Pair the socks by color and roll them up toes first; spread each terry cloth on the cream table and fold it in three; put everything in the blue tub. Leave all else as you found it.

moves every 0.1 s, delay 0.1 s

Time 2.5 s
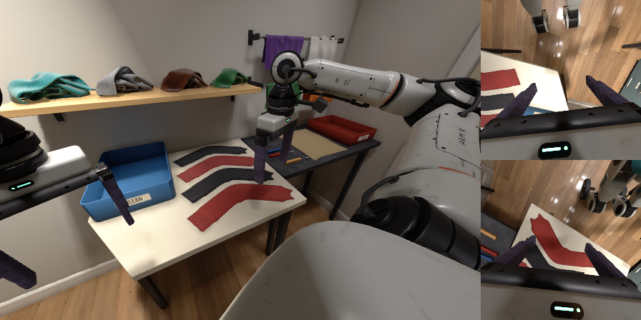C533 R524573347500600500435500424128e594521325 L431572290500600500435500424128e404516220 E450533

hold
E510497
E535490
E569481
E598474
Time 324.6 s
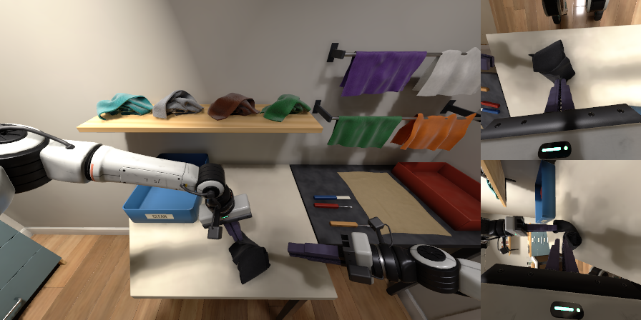C538 R533615299415542530540591486007e637547234 L498627314522597503403522487003e414535297 E500538

L499495500
hold
hold
hold
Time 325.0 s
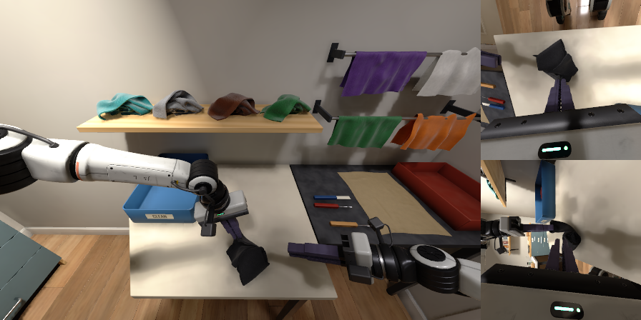C538 R533615299415542530540591486007e637547234 L498624314526597503404526487003e411534296 E500538

hold
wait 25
L499502499500498501500
L499505497499495503500
L499508495499492505500
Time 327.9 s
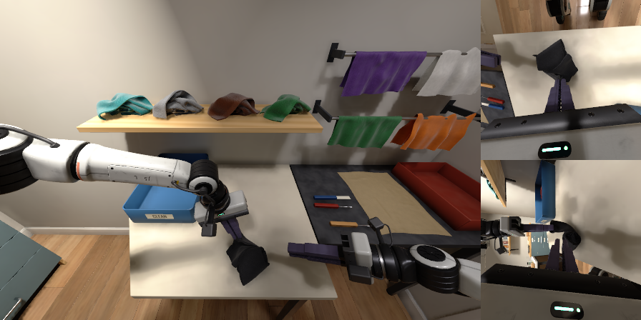C538 R533615299415542530540591486007e637548234 L498624314525597503404525486003e412534296 E500538

L498511495499490507500
L497513494498489508500
L498514494498489507500
L498514493498489506500
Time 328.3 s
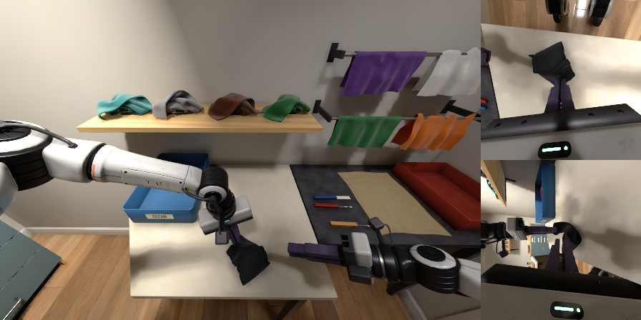C538 R533615299415543530540591486007e637548234 L497629312515599504405515472003e418534298 E500538

L498515493498489506500
L498517493497488506500
L499518494497489505500
L499515495498492504500
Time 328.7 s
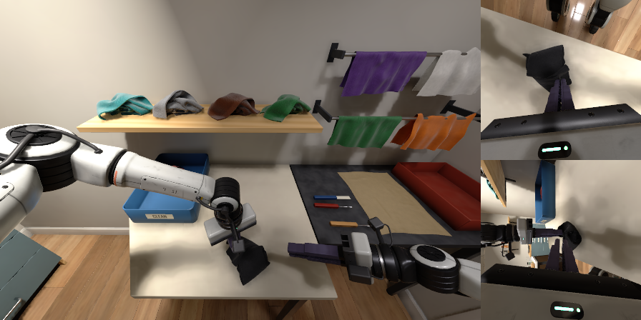C538 R533615299415543530540591486007e637548234 L496636309505600502411505455003e425537300 E500538

L499511496499494503500e511504503
L500505498e508500500
L500501500500499501500
hold
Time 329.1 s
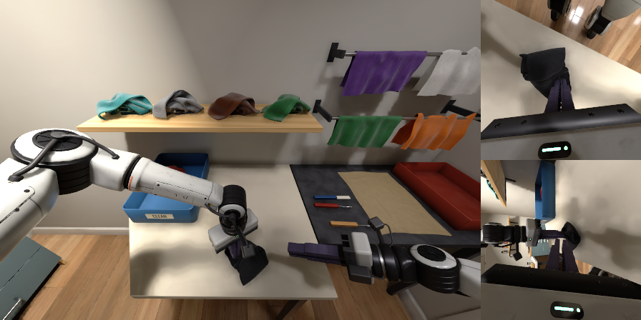C538 R533615299415543530540591486007e637547234 L496640307500600500415500447003e429538301 E500538

hold
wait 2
L500502499
L501504499
L501504500500499499500
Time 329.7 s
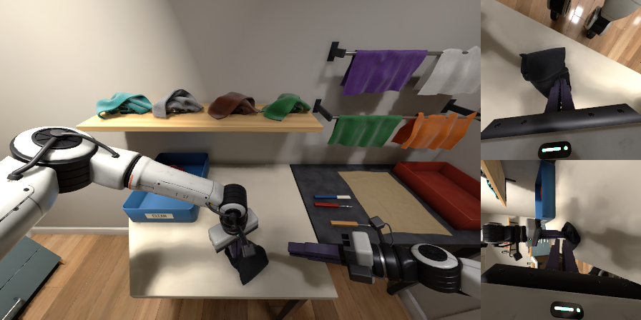C538 R533614299415542530540591486007e637547233 L496640307500600500415500447003e429538301 E500538

L500504500
L500505500
hold
hold
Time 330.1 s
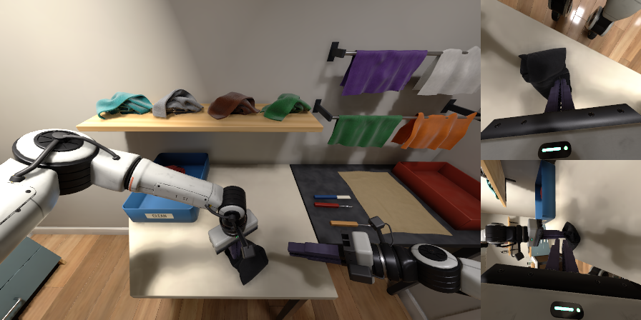C538 R533614299415542530540591486007e637547234 L496642307501600500416501446003e429539301 E500538

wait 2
L498502499
L495502498499501501500
L492503497499503501500
L489503497500505501500
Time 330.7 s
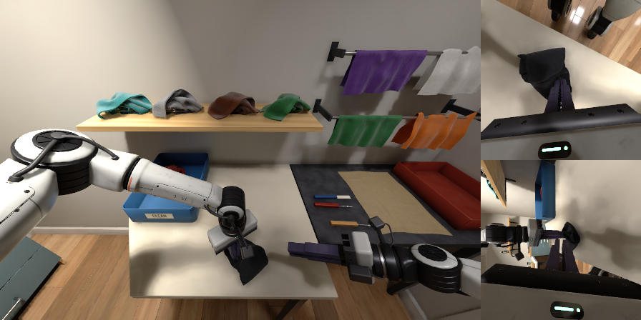C538 R533614299415542530540591486007e637547234 L495641307500600500415500447003e429539301 E500538

L486502497500505501500
L485501496499505501500
L485502497499505500500
L485502498500505500500
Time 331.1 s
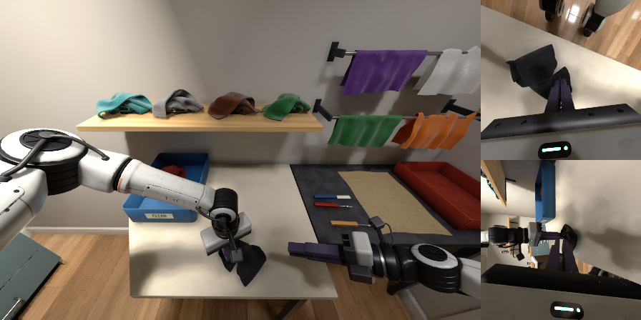C538 R533614299415542530540591486007e637547233 L490642305500600500411500454003e424538300 E500538

L485502498500504501500
L486502497500504501500
L485502498500505501500
L484502498499505501500
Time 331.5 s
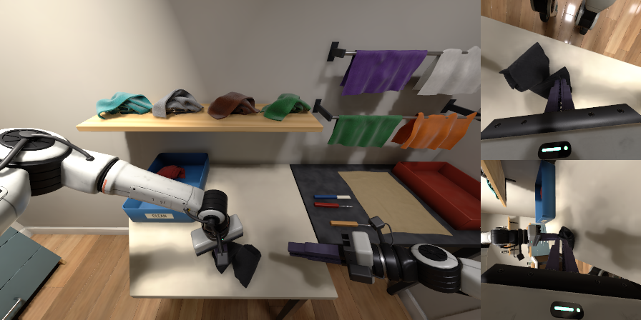C538 R533614299415542530540591486007e637547233 L484642304500600500408500460003e419538299 E500538

L486502499499504500500
L490502499500503500500
L493502500500502501500
hold
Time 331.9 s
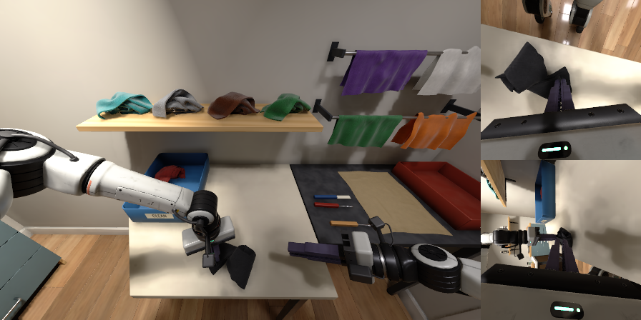C538 R533614299415542530540591486007e637547233 L479642304500600500406500465003e414537297 E500538

L498502500
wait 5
L499501500500501500535
L499500500
L499498500
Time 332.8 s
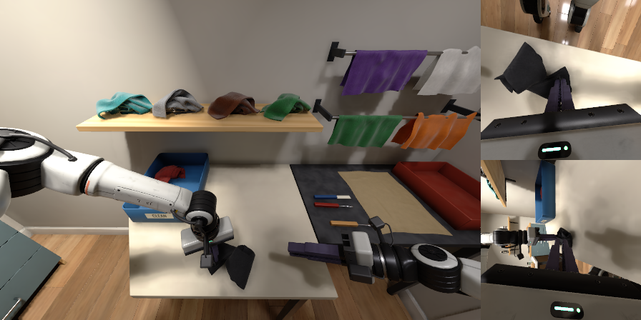C538 R533614299415542530540591486007e637547233 L478642304500600500406500467003e414537297 E500538

L500496500
L502496501
L502497501
L504498502
